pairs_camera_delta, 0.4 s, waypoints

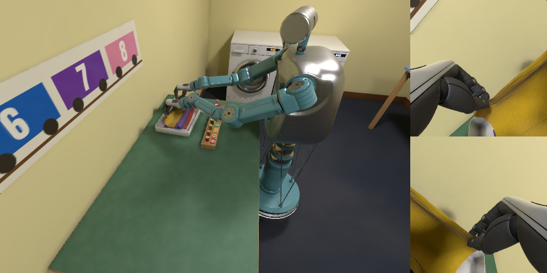R -193 -270 1414, -45 60 67, -86 -49 -14, 0, tips 15 35 125, 21 49 125, 4 51 125. L -235 -149 1267, -47 58 66, 85 50 15, 0, tips 15 -39 125, 23 -50 126, 5 -49 126. Base. Camera 818, 1 -75 -66

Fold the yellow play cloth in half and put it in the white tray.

R: position x=-8 y=+13 z=+14 rotation rx=+0.8 ry=-2.5 rz=+2.8 thumb thumb_x=+1 thumb_y=+15 thumb_z=-5 index index_x=-1 index_y=-8 index_z=-4 middle middle_x=+0 middle_y=-4 middle_z=-2 | L: position x=-9 y=+14 z=+16 rotation rx=+0.9 ry=-2.1 rz=+2.4 thumb thumb_x=+2 thumb_y=-18 thumb_z=-6 index index_x=-3 index_y=+11 index_z=-5 middle middle_x=+0 middle_y=+5 middle_z=-2 | base forward=+0 left=+0 turn_left=+0.0
